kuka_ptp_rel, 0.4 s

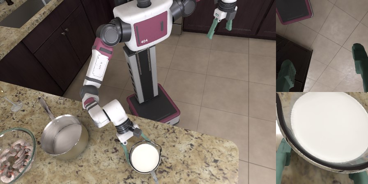R joints 27 46 92 -132 73 1, 568 -309 30, 68 11 -72, 16 -99 0, 95. L joints 5 130 126 -53 72 -150, 271 287 173, 0 0 -100, 0 100 0, 100. Torso joints 727. Camera 788 -326 739, -57 16 -81, 43 89 -13

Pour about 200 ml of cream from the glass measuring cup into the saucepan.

R: PTP_REL {A1 0.84, A2 0.18, A3 -3.36, A4 3.14, A5 -1.31, A6 -5.26}
L: PTP_REL {A1 -0.13, A2 0.18, A3 -0.03, A4 0.11, A5 -0.16, A6 -0.13}
